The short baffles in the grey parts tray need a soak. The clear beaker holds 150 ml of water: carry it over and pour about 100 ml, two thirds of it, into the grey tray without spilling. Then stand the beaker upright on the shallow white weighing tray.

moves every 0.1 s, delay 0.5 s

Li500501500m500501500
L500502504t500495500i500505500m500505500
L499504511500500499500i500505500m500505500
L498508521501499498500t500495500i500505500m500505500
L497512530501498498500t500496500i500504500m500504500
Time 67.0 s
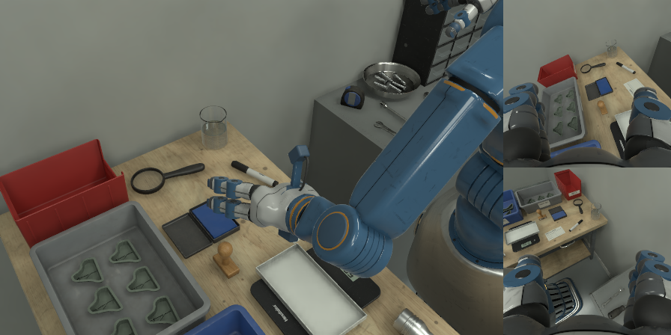C543 R601624503420559492494505600115t500428616i515570617m485570617e698566457 L500636382453542577588528539115t500572616i515429617m485429617e576566374

L496516539501498498500t500496500i500504500m500504500
L495519546501498497500t500497501i500502501m500502501
L495521549501498496500t500488503i500509502m500509502
L495521549501498496500t500499500i500501500m500501500
L496521549501497496500t500492501i500507501m500507501
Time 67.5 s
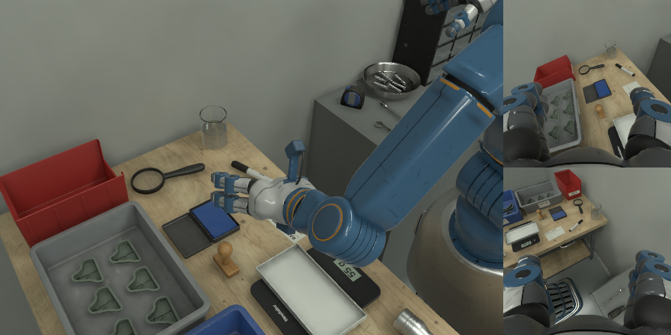C543 R601624503420559492494505600115t500428616i515570617m485570617e698566457 L500639389453542577588526540108t500567616i515435618m485435618e577566375

L496520550501497497500t500486501i500511501m500511501
L495521550502497497500t500502499i500499499m500499499
L494521550502498496500t500497500i500503500m500503500
L494521549501498496500t500510497i500493498m500493498
L495520549501497497500
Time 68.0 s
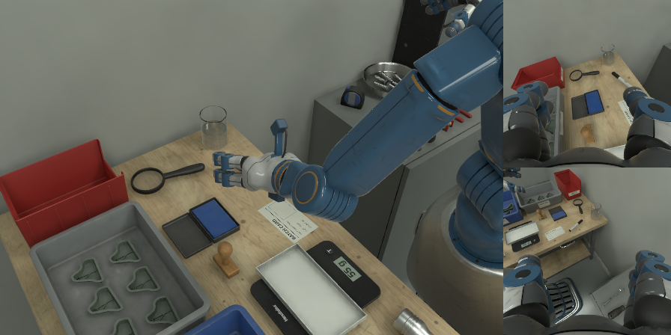C543 R601624503420559492494505600115t500428616i515570617m485570617e698566457 L497650414452543576588520543095t500559618i515441619m485441619e573567375

L495520550502497497500t500507498
L495521550501497497500e466523515
L494522549501497497500e468524520
L494522549502498496500
L493524548501498497500i500499500m500499500
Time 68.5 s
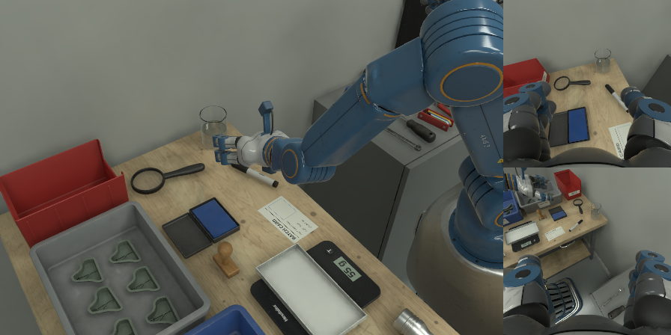C543 R601624503420559492494505600115t500428616i515570617m485570617e698566457 L494662442452545576587512548090t500557617i515444619m485444619e559573377

L490528545501497497500
L489531537501497497500
L487532528501498498500
L488526519501498499500e483528516
L492518511e489520509
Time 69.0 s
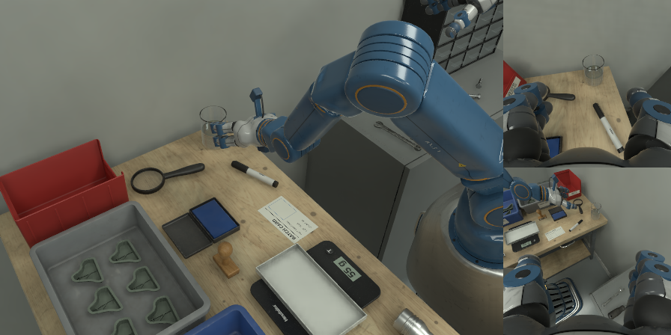C543 R601624503420559492494505600115t500428616i515570617m485570617e698566457 L491674470452546575586505552099t500562616i515440617m485440617e541586387

L495510504e494511506
L498504501e498504503
hold
hold
hold
